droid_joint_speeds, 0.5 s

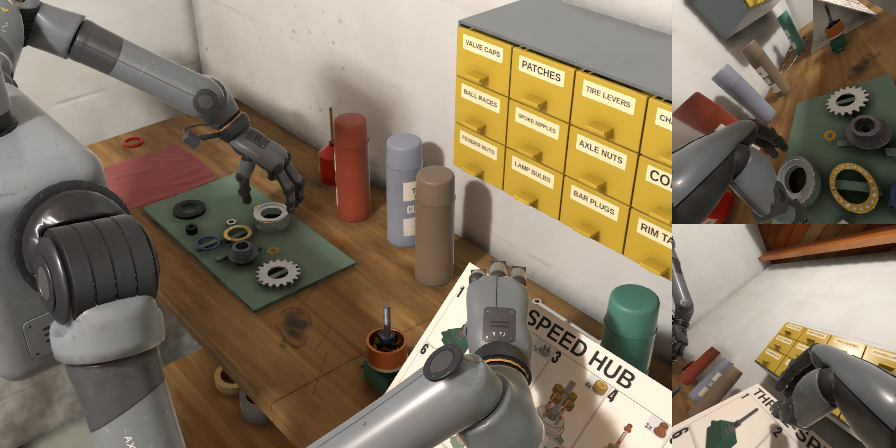R joints -10 22 41 120 109 -71 -56, 472 -359 1131, 62 55 -56, 40 39 83, 12, tips 17 32 124, 25 61 124, 6 61 124, -14 61 121. L joints 73 83 -96 109 111 -25 -32, 551 263 958, 2 0 -100, -57 82 -1, 73, tips 17 -2 124, 28 -91 125, 6 -91 125, -13 -40 66. Torso joints 754. Base. Camera -139 -918 1780, 48 68 -54, 80 -60 -5

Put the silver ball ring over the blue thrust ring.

[0.00, 0.00, 0.00, 0.00, 0.00, 0.00, 0.00, 0.87, 0.000, 0.000, 0.000, 0.000, 0.000, 0.000, 0.000, 0.000, 0.000, 0.000, 0.000, 0.000, -0.02, -0.09, -0.08, -0.08, 0.03, 0.09, -0.06, 0.23, 0.000, 0.000, 0.000, 0.000, 0.000, 0.000, 0.000, 0.000, 0.000, 0.000, 0.000, 0.000, -0.001, 0.000, 0.000, 0.000]
